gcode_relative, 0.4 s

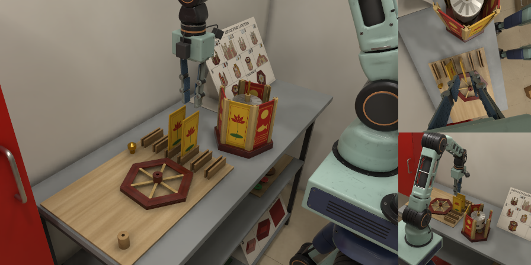R 488 61 1046, -1 0 -100, -100 -2 1, 30. Base. Camera -48 745 1501, 50 -67 -55, -79 -61 4

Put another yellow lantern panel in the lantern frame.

G91 G1 X1.9 Y2.5 Z-8.2 A0.0 B0.0 C1.2 S30.0
